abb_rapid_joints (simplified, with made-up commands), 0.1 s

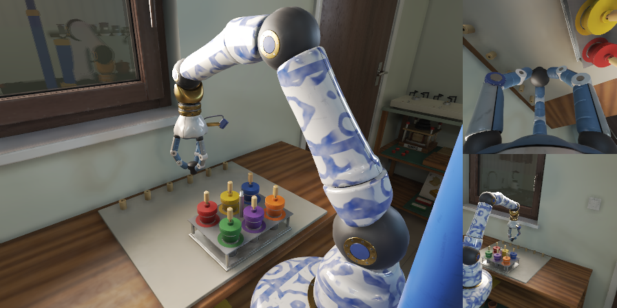R joints -12 25 -13 87 6 68 -123, 549 26 159, 0 0 -100, -52 85 0, 28, tips 0 -23 146, 19 11 146, -19 11 146. Torso joints 430. Base. Camera -76 410 522, 69 -59 -42, -65 -76 0
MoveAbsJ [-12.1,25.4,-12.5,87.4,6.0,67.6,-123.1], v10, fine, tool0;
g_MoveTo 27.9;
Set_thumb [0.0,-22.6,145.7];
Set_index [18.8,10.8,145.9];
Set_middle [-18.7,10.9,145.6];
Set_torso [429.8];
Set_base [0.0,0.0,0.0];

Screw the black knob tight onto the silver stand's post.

MoveAbsJ [-11.1,18.0,-10.8,95.2,4.0,67.4,-131.9], v400, fine, tool0;
g_MoveTo 12.9;
Set_thumb [0.0,-8.2,139.3];
Set_index [1.2,-0.1,136.4];
Set_middle [-1.3,0.8,136.1];
